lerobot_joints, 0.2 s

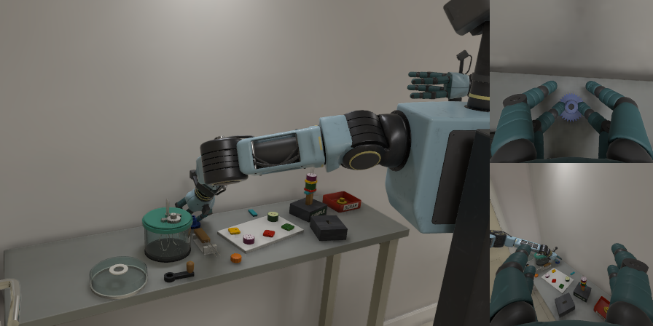R joints 35 42 -11 136 87 -54 86, 420 -48 477, 40 91 -7, 92 -40 2, 112, tips 19 -66 131, 19 66 131, -19 66 131, -19 -66 131. L joints 36 75 -62 82 -134 32 -37, 538 551 38, 59 24 -77, 39 -92 0, 40, tips 19 28 131, 19 -28 131, -19 -16 132, -19 17 132. Torso joints 778. Base. Camera -729 581 648, 94 -14 -33, -13 -99 5
{"right_j1.pos": 35.4, "right_j2.pos": 42.3, "right_j3.pos": -10.6, "right_j4.pos": 136.1, "right_j5.pos": 87.3, "right_j6.pos": -53.6, "right_j7.pos": 85.7, "right_grip.pos": 100, "right_thumb_x.pos": 18.6, "right_thumb_y.pos": -65.8, "right_thumb_z.pos": 131.2, "right_index_x.pos": 18.6, "right_index_y.pos": 65.7, "right_index_z.pos": 131.2, "right_middle_x.pos": -18.6, "right_middle_y.pos": 65.7, "right_middle_z.pos": 131.2, "right_ring_x.pos": -18.6, "right_ring_y.pos": -65.7, "right_ring_z.pos": 131.2, "left_j1.pos": 36.0, "left_j2.pos": 75.4, "left_j3.pos": -62.5, "left_j4.pos": 81.9, "left_j5.pos": -133.6, "left_j6.pos": 32.0, "left_j7.pos": -37.3, "left_grip.pos": 36, "left_thumb_x.pos": 18.6, "left_thumb_y.pos": 28.1, "left_thumb_z.pos": 131.2, "left_index_x.pos": 18.6, "left_index_y.pos": -28.1, "left_index_z.pos": 130.9, "left_middle_x.pos": -18.6, "left_middle_y.pos": -16.5, "left_middle_z.pos": 131.9, "left_ring_x.pos": -18.6, "left_ring_y.pos": 16.6, "left_ring_z.pos": 131.9, "t1.pos": 778.3, "forward.pos": 0.0, "left.pos": 0.0, "turn_left.pos": 0.0}

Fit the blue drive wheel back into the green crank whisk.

{"right_j1.pos": 35.3, "right_j2.pos": 42.3, "right_j3.pos": -10.5, "right_j4.pos": 136.2, "right_j5.pos": 87.3, "right_j6.pos": -53.6, "right_j7.pos": 85.7, "right_grip.pos": 100, "right_thumb_x.pos": 18.6, "right_thumb_y.pos": -65.8, "right_thumb_z.pos": 131.2, "right_index_x.pos": 18.6, "right_index_y.pos": 65.7, "right_index_z.pos": 131.2, "right_middle_x.pos": -18.6, "right_middle_y.pos": 65.7, "right_middle_z.pos": 131.2, "right_ring_x.pos": -18.6, "right_ring_y.pos": -65.7, "right_ring_z.pos": 131.2, "left_j1.pos": 37.4, "left_j2.pos": 79.5, "left_j3.pos": -61.4, "left_j4.pos": 86.7, "left_j5.pos": -130.6, "left_j6.pos": 34.9, "left_j7.pos": -38.7, "left_grip.pos": 36, "left_thumb_x.pos": 18.6, "left_thumb_y.pos": 28.3, "left_thumb_z.pos": 131.3, "left_index_x.pos": 18.6, "left_index_y.pos": -27.5, "left_index_z.pos": 131.7, "left_middle_x.pos": -18.6, "left_middle_y.pos": -5.4, "left_middle_z.pos": 128.4, "left_ring_x.pos": -18.6, "left_ring_y.pos": 5.2, "left_ring_z.pos": 128.3, "t1.pos": 778.4, "forward.pos": 0.0, "left.pos": 0.0, "turn_left.pos": 0.0}
